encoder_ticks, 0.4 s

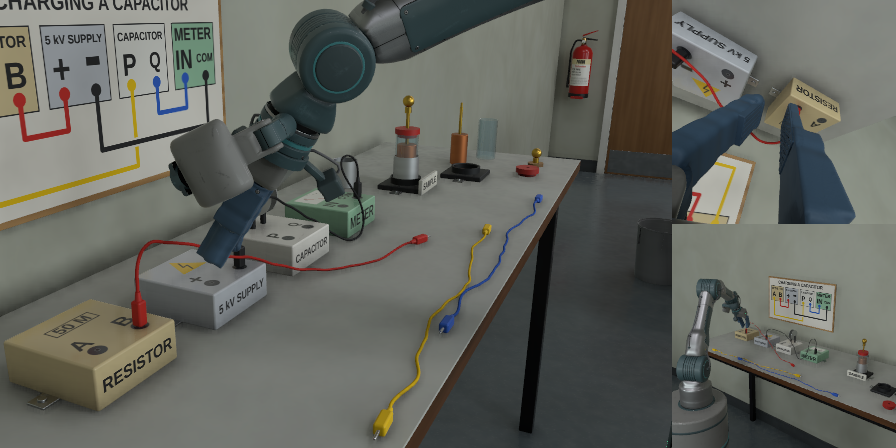R joints -50 31 82 -15 37 27, 532 532 984, 44 28 -85, -54 84 -1, 23. Torso joints 57. Base. Camera -41 943 1237, 66 -69 -31, -72 -69 1
1481,2404,2982,1873,2473,2350,23,57,0,0,2048

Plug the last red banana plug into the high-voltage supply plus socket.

1556,2379,2968,1960,2658,2088,23,57,0,0,2048
